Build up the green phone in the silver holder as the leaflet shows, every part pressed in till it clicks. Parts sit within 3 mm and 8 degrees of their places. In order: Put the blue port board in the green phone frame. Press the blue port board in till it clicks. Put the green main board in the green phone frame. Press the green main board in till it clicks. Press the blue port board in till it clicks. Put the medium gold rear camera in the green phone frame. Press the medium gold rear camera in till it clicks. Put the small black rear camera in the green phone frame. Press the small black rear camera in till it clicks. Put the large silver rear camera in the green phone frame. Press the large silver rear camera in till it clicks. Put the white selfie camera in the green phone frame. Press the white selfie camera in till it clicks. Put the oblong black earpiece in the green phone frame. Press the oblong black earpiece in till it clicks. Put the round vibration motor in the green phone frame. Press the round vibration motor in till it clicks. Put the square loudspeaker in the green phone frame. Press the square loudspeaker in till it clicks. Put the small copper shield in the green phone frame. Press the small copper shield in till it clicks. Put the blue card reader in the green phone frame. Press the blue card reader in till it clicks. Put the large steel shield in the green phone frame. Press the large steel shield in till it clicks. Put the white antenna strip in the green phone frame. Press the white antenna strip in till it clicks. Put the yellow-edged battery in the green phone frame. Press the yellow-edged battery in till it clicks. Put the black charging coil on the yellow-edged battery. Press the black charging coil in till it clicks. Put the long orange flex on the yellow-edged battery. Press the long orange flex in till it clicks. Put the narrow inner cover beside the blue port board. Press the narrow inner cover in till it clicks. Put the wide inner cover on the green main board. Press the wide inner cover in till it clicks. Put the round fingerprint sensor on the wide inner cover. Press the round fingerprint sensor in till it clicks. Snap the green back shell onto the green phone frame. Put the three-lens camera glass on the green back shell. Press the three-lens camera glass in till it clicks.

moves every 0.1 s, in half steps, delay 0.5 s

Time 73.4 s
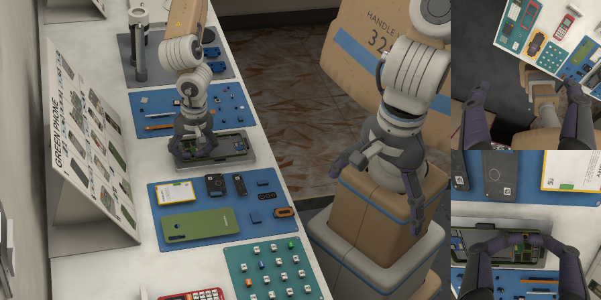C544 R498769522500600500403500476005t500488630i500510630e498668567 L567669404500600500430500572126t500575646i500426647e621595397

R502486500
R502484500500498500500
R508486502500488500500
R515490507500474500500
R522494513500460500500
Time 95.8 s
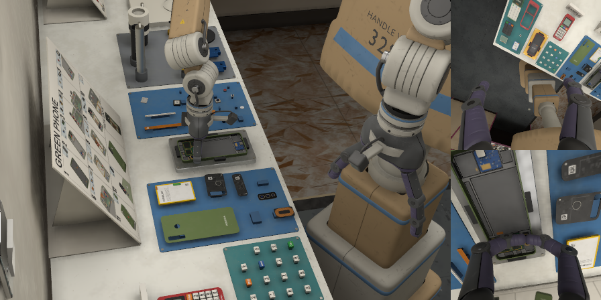C544 R501769523500600498499498400000t500491629i500507629e497665568 L567669404500600500430500572126t500575646i500426647e621595397

R516490575496430499500
R516492573496428499500
R516494573497428497500
R516496573497428495500
R516498575497426495500
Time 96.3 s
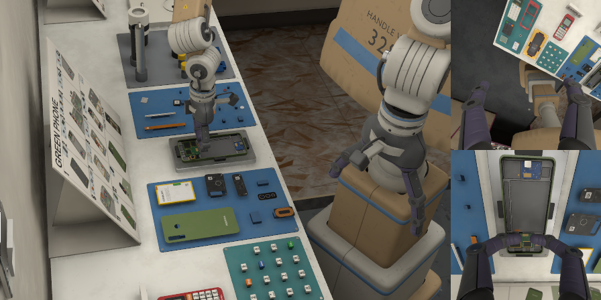C544 R503765532501600496529496404012t500486630i500514631e499659577 L568669404500600500430500572126t500575646i500426647e621595397

R516502575497426495500
R514504573498428498500
R516504573498428498500
R517504571499430496500
R515506563501438496500
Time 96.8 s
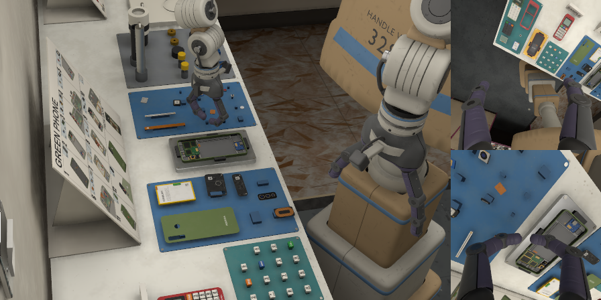C544 R507764552506600496580492440012t500486630i500514631e505650589 L568669404500600500430500572126t500575646i500426647e621595397

R513508554500446498500
R511506543500456498500
R507504532500468498500
R506504518500482500500
R506502510500490500500
